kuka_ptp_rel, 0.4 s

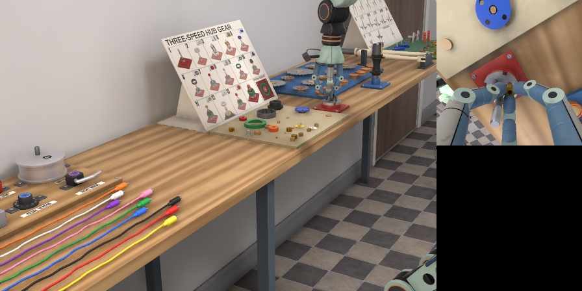R joints 11 31 99 9 40 33, 488 -79 57, 2 6 -100, 64 -77 -3, 10, tips 0 -13 146, 13 7 146, -10 6 146. Torso joints 244. Base. Camera -612 1503 551, 67 -66 -33, -71 -70 -4

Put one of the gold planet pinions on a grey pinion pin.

PTP_REL {A1 0.01, A2 -0.32, A3 -0.03, A4 -0.06, A5 0.35, A6 0.07}
GRIP(15.7)
SET_thumb({thumb_x 0.0, thumb_y -10.2, thumb_z 3.6})
SET_index({index_x 10.7, index_y 6.5, index_z 4.8})
SET_middle({middle_x -9.9, middle_y 5.1, middle_z 4.5})
